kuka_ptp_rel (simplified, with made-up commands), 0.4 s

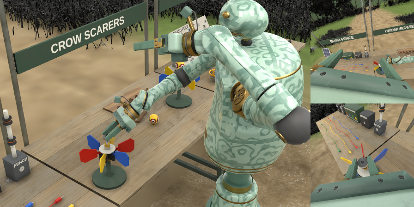R joints 42 26 -63 101 29 -65 -117, 540 -44 225, 73 34 -60, 42 -91 0, 29. L joints 35 110 20 130 -81 55 -14, 348 257 736, 84 -45 -32, -55 -73 -42, 110. Torso joints 470. Base. Camera 299 1385 1221, 3 -86 -51, -100 -3 0

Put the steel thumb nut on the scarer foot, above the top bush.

R: PTP_REL {A1 -0.20, A2 -0.11, A3 -0.19, A4 -0.56, A5 -0.57, A6 0.70, A7 -0.07}
R: GRIP(0.5)
